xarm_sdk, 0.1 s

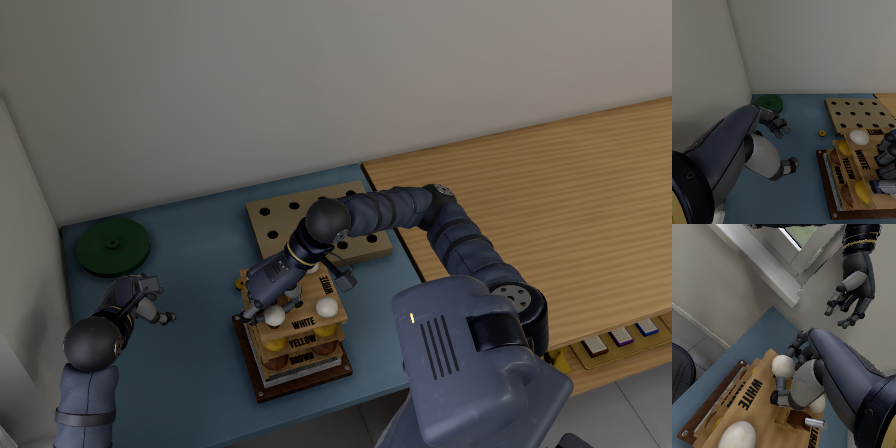R 412 -49 220, 0 0 -100, 40 92 0, 20, tips 17 23 107, 17 70 107, 6 45 63, -10 43 56, -22 41 51. L 547 79 270, -15 -57 -81, -97 26 0, 40, tips 15 -19 124, 24 -74 126, 6 -74 125, -10 -40 66, -21 -39 60. Base. Camera -2 390 1199, 36 -53 -77, -78 -63 7
right.set_servo_cartesian([411.8, -49.2, 220.1, -179.9, 0.1, 156.6])
right.set_gripper_position(174)
right.move_thumb(16.9, 22.6, 106.6)
right.move_index(16.9, 69.7, 107.4)
right.move_middle(6.4, 44.7, 62.8)
right.move_ring(-10.1, 43.1, 55.9)
right.move_little(-21.8, 41.4, 51.2)
left.set_servo_cartesian([546.5, 78.8, 270.5, -179.9, -36.2, -105.0])
left.set_gripper_position(354)
left.move_thumb(15.4, -19.1, 124.0)
left.move_index(23.7, -74.2, 125.5)
left.move_middle(6.3, -73.8, 124.8)
left.move_ring(-9.7, -40.4, 66.3)
left.move_little(-21.3, -39.0, 59.7)
base.move(0.0, 0.0, 0.0)

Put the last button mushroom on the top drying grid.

right.set_servo_cartesian([411.9, -49.1, 208.0, -179.9, -0.4, 156.6])
right.set_gripper_position(43)
right.move_thumb(17.4, 28.3, 105.1)
right.move_index(18.0, 63.5, 105.8)
right.move_middle(6.4, 44.7, 62.7)
right.move_ring(-10.2, 43.4, 55.7)
right.move_little(-21.1, 40.6, 52.1)
left.set_servo_cartesian([546.5, 78.5, 270.4, -179.9, -36.1, -105.0])
left.move_thumb(15.5, -19.0, 124.0)
left.move_index(23.7, -74.4, 125.5)
left.move_middle(6.2, -73.8, 124.8)
left.move_ring(-9.7, -40.4, 66.4)
left.move_little(-20.9, -39.1, 59.1)
